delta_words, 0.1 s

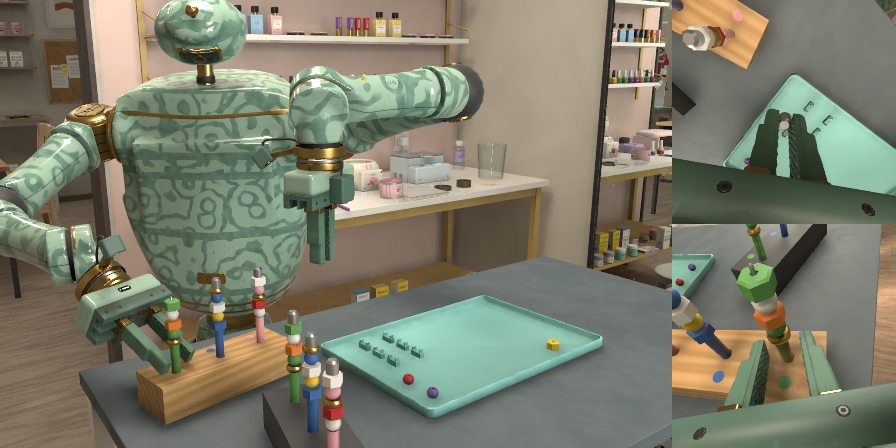R -207 343 741, 73 50 -46, -53 -1 -85, 30. L -23 248 869, 0 100 2, 51 -1 86, 11. Base. Camera 410, 0 23 97, 100 1 0

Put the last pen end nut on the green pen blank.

R right 0 L left 44 up 21 near 33 tipnear 1 ccw 4 close 11 B500500500
